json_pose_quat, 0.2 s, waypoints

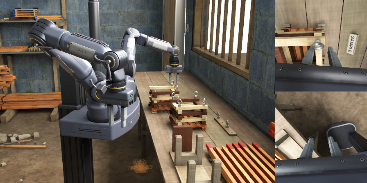R 240 -466 283, 0 0 -100, -99 16 0, 38. L 280 623 171, 0 0 -100, 97 23 0, 34. Base. Camera 569 -1402 670, -25 93 -27, 97 26 -1
{"right": {"position": [0.240, -0.466, 0.283], "rotation": [0.002, -0.647, 0.762, -0.001], "gripper": 0.038}, "left": {"position": [0.280, 0.623, 0.171], "rotation": [0.000, 0.620, 0.785, 0.000], "gripper": 0.034}, "base": [0.000, 0.000, 0.000]}

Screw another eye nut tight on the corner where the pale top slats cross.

{"left": {"position": [0.272, 0.640, 0.170], "rotation": [0.000, 0.581, 0.814, -0.001]}}
